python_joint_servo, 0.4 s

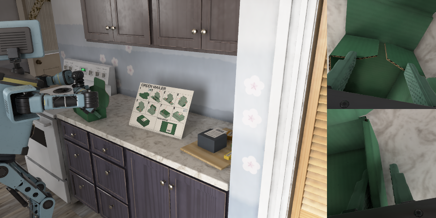R joints 109 26 -103 113 -138 80 -84, 530 -72 34, 63 -1 -78, 0 -100 1, 26. L joints 96 37 -68 94 -95 91 -35, 532 156 79, 2 -23 -97, 100 2 2, 73. Torso joints 445. Base. Camera -259 -1856 765, 57 74 -35, 78 -62 -3
right.servo_j([1.900, 0.447, -1.792, 1.968, -2.402, 1.402, -1.469])
right.gripper.move(0.026)
left.servo_j([1.682, 0.638, -1.195, 1.639, -1.662, 1.596, -0.604])
left.gripper.move(0.073)
torso.move(0.445)
base.move(0.000, 0.000, 0.000)

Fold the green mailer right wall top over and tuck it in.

right.servo_j([1.897, 0.440, -1.795, 1.953, -2.399, 1.406, -1.470])
right.gripper.move(0.000)
left.servo_j([1.672, 0.628, -1.208, 1.625, -1.668, 1.592, -0.608])
left.gripper.move(0.075)
